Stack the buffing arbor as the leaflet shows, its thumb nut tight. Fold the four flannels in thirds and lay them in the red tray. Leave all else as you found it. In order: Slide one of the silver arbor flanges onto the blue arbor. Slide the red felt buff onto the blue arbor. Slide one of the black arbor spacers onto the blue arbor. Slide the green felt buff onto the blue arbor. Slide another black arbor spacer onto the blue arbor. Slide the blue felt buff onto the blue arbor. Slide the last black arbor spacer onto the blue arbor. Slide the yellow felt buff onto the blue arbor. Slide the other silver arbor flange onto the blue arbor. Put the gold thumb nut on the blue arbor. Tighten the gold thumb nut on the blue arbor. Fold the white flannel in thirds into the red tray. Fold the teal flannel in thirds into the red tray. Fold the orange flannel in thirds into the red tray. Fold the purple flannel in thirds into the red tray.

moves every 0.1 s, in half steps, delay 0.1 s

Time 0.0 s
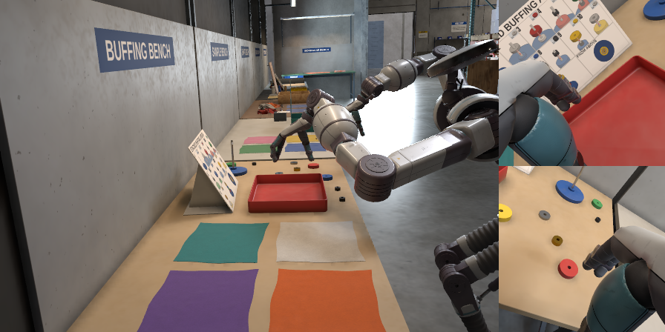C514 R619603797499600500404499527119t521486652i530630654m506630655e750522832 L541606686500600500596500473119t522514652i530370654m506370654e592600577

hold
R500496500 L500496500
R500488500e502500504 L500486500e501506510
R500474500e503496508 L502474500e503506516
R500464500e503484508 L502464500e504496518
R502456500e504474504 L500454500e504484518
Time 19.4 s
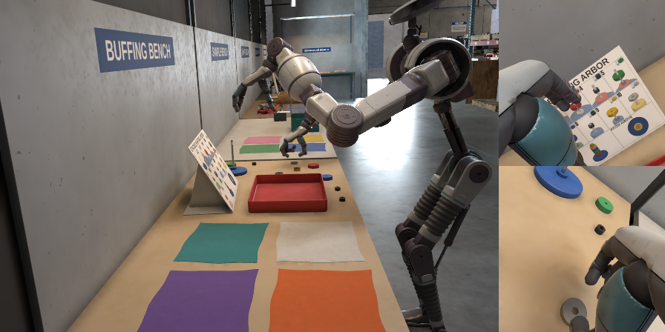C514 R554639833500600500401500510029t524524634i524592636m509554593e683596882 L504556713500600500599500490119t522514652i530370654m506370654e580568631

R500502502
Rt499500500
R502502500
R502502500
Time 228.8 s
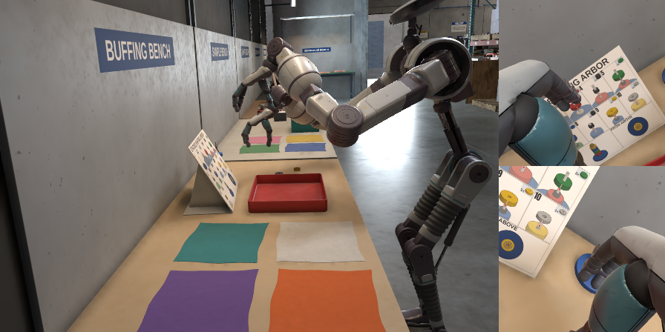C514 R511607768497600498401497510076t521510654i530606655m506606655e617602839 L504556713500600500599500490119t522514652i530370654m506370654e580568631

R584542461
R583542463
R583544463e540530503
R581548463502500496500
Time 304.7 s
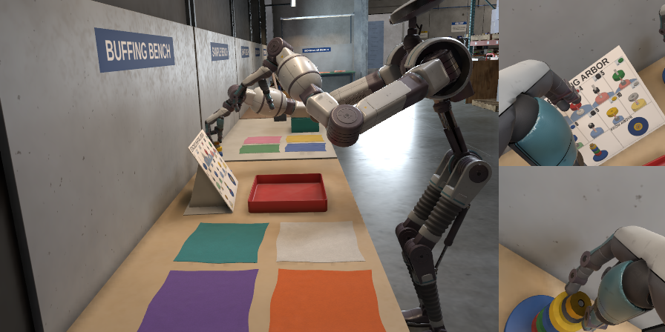C514 R454603795499600500400499509001t503544654i540575655m509556585e589575821 L504556713500600500599500490119t522514652i530370654m506370654e580567631

Rt508502499i495497498
Rt510502499i494498498m500500501
R500500500t511502499i492498498
Rt512503498i491497498
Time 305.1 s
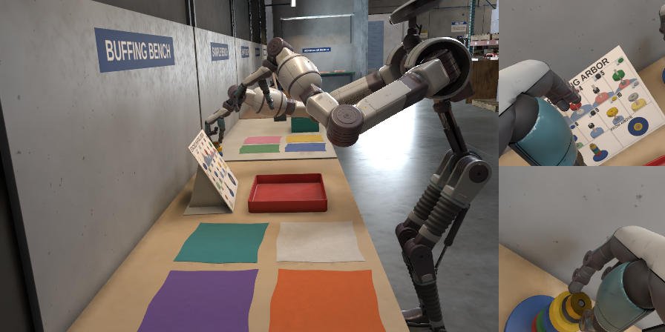C514 R454603795499600500400499509008t508539653i535579655m509555586e589575821 L504556713500600500599500490119t522514652i530370654m506370654e580567631

Rt513504498i492496498
Rt512506498i493495498
Rt510507498i495494498
Rt504498500i496502500
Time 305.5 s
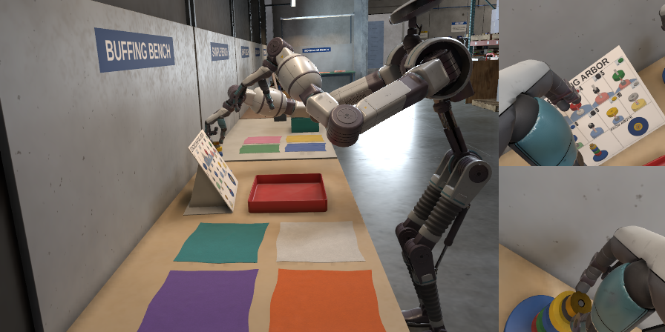C514 R454603795499600500400499509014t519535653i525583655m509556586e589575821 L504556713500600500599500490119t522514652i530370654m506370654e580567631

Rt502495500i498505500
Rt500495500i500505500
Rt494497500i506503500
Rt486502500i513498500
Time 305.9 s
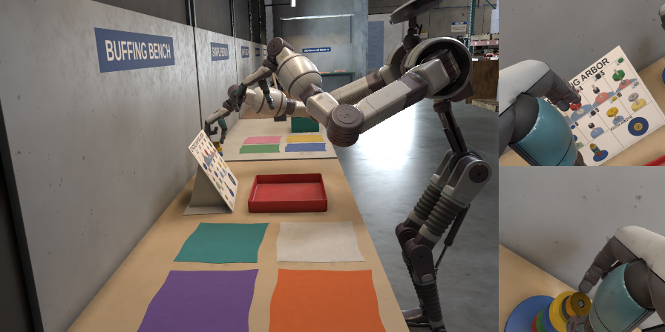C514 R454603795499600500400499509021t521530653i523588655m509556586e589575821 L504556713500600500599500490119t522514652i530370654m506370654e580567631

Rt481508500i518493500
Rt484511499i515490500
Rt493511500i507491500
Rt502510500i499491499
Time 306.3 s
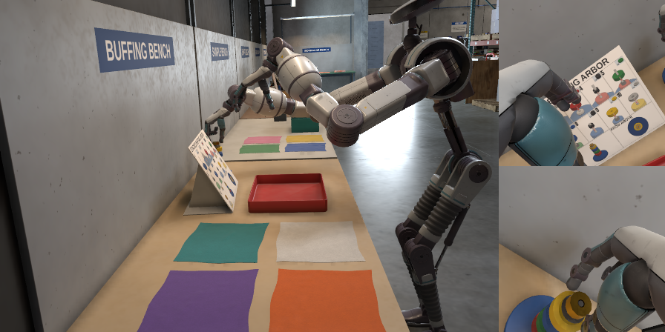C514 R454603795499600500400499509007t499540653i544579655m509556586e589575821 L504556713500600500599500490119t522514652i530370654m506370654e580567631

Rt507510500i494491498
Rt508506501
Rt508504500i496495499
Rt508503500i495496499
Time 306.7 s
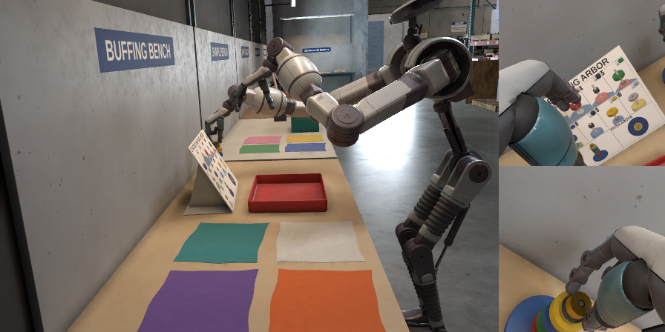C514 R454603795499600500400499509002t503543654i541575655m509556586e589575821 L504556713500600500599500490119t522514652i530370654m506370654e580567631

Rt510502499i494497498
Rt511502499i492497498
Rt513502499i492497498
Rt513504498i491496498
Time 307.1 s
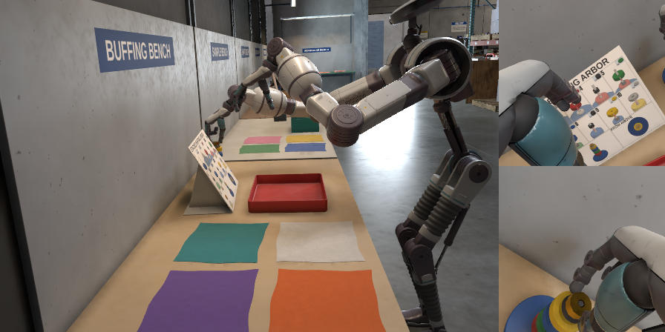C514 R454603795499600500400499509010t510538654i533581655m509556586e589575821 L504556713500600500599500490119t522514652i530370654m506370654e580567631

Rt512505498i492495498
Rt510506498i493494498
Rt505499500i496501500
Rt503497500i498504500
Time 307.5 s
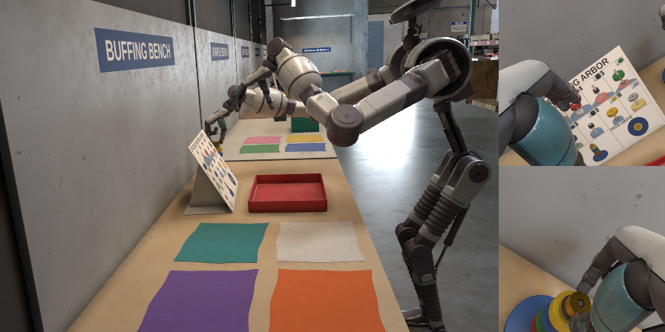C514 R454603795499600500400499509014t520535653i524583655m509556586e589575821 L504556713500600500599500490119t522514652i530370654m506370654e580567631

Rt501495500i499506500
Rt497496500i503504500
Rt489500500i510500500
Rt483506500i517494500
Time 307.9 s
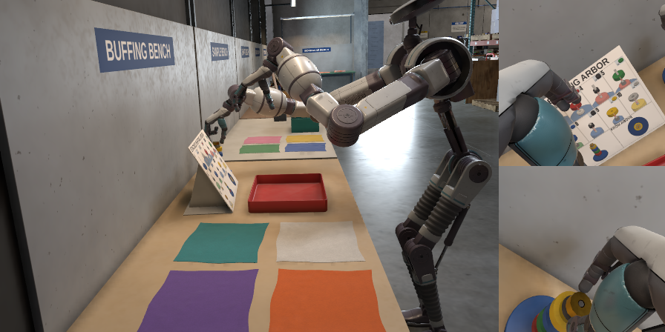C514 R454603795499600500400499509022t517530653i527588655m509556586e589575821 L504556713500600500600500490119t522514652i530370654m506370654e580567631

Rt482510500i517490500
Rt489510500i511490500
R500500500t498510499i502491499
Rt506510500i496491499
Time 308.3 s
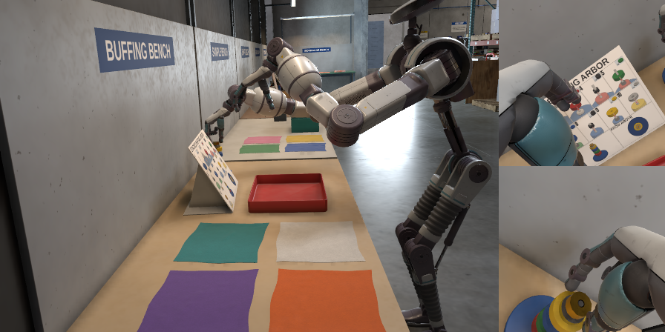C514 R454603795499600500400499509005t500541653i544577655m509556586e589575821 L504556713500600500599500490119t522514652i530370654m506370654e580567631

Rt508509500i494491499
Rt507504500i495495499
Rt508503500i496497499
Rt509502500i494498498
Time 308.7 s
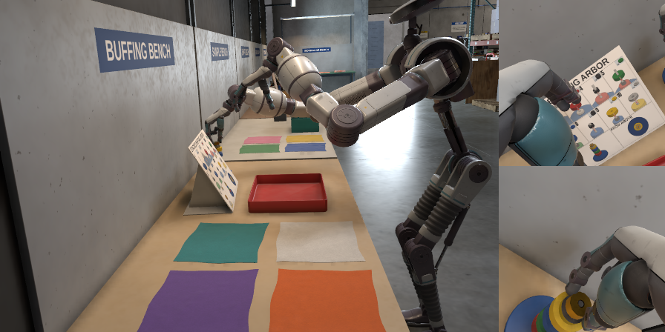C514 R454603795499600500400499509002t503543653i540575655m509556586e589575821 L504556713500600500599500490119t522514652i530370654m506370654e580567631

Rt511502499i493498498
Rt512502499i492498498
Rt513503498i492497498
Rt513505498i492496498
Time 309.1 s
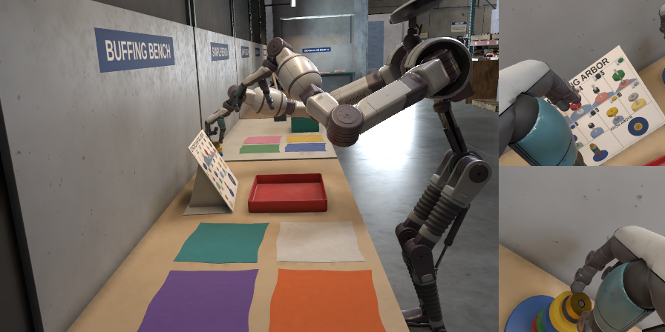C514 R454603795499600500400499509010t510538653i533580655m509556586e589575821 L504556713500600500599500490119t522514652i530370654m506370654e580567631

Rt512506498i493495498
Rt510507498i495494498
Rt504498500i497503500
Rt501495500i498505500
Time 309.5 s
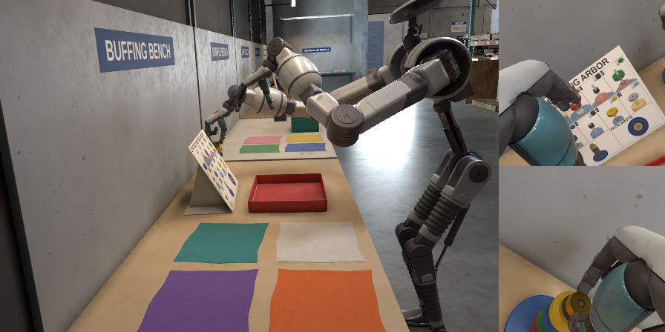C514 R454603795499600500400499509015t521534653i523584655m509556586e589575821 L504556713500600500599500490119t522514652i530370654m506370654e580567631

Rt499495500i501505500
Rt492498500i507502500
Rt485503500i515497500
Rt481509500i518492500
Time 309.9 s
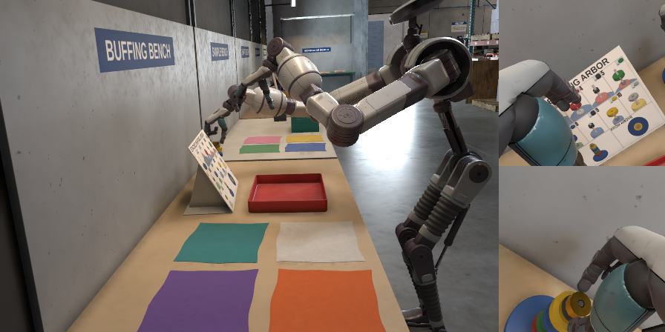C514 R454603795499600500400499509021t513531653i531587655m509556586e589575821 L504556713500600500599500490119t522514652i530370654m506370654e580567631

Rt486511500i514490500
Rt495510500i505491500
Rt503510499i497491499
Rt507510499i494491498
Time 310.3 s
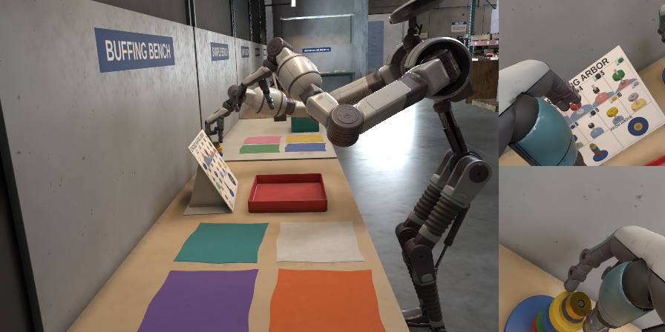C514 R454603795499600500400499509005t500541653i544577655m509556586e589575821 L504556713500600500599500490119t522514652i530370654m506370654e580567631

Rt508505500i495494499
Ri496495499
R500500500t509503500i495496499
Rt510503499i494497498
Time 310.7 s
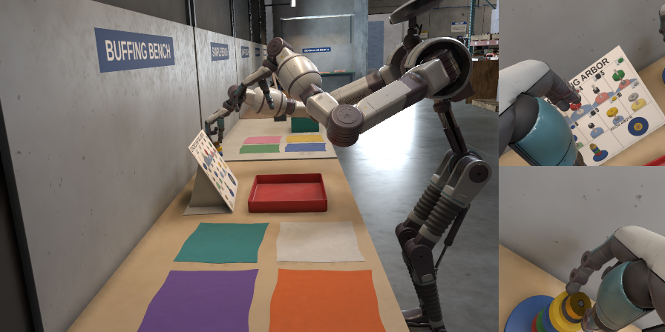C514 R454603795499600500400499509004t504542653i540576655m509556586e589575821 L504556713500600500599500490119t522514652i530370654m506370654e580567631

Rt511502499i492498498
Rt512503499i491497498
Rt512504498i491496498
Rt512505498i492495498
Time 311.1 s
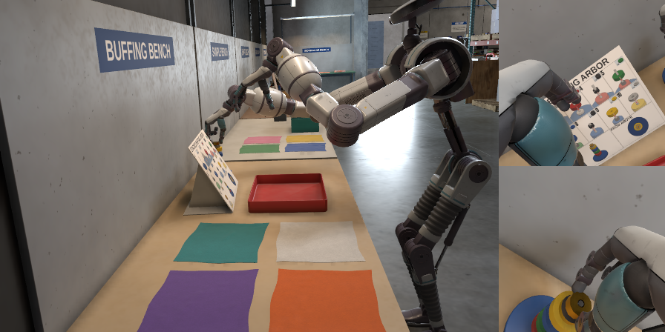C514 R454603795499600500400499509011t512537654i531581655m509556586e589575821 L504556713500600500599500490119t522514652i530370654m506370654e580567631

Rt510507498i494494498
Rt505498500i496502500
Rt503496500i499505500
Rt501495500i500506500
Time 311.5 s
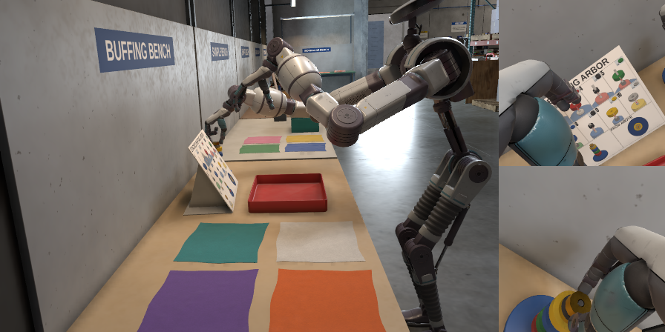C514 R454603795499600500400499509016t520534653i523584655m509556586e589575821 L504556713500600500599500490119t522514652i530370654m506370654e580567631

Rt496497500i505503500
Rt488501500i512499500
Rt482507500i517493500
Rt482510500i516490500
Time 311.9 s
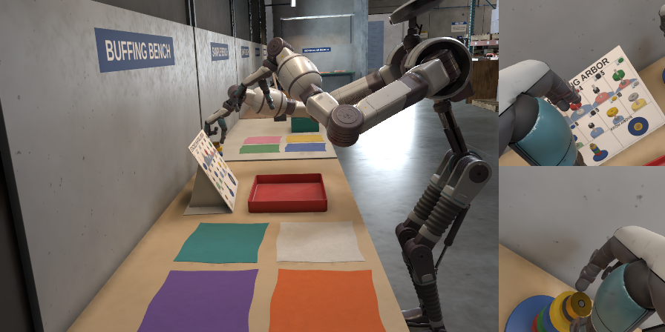C514 R454603795499600500400499509018t509532654i535586655m509556586e589575821 L504556713500600500599500490119t522514652i530370654m506370654e580567631

Rt490510500i508491500
Rt500510500i500491499
Rt507510500i495491499
Rt508509500i495492499
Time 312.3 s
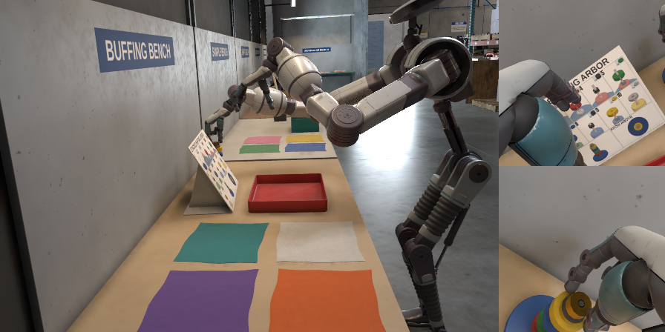C514 R454603795499600500400499509002t502543654i542575655m509556586e589575821 L504556713500600500599500490119t522514652i530370654m506370654e580567631

Rt507504500i496495499
Rt508503500i496496499
Rt509502499i494497498
Rt511502499i493498498
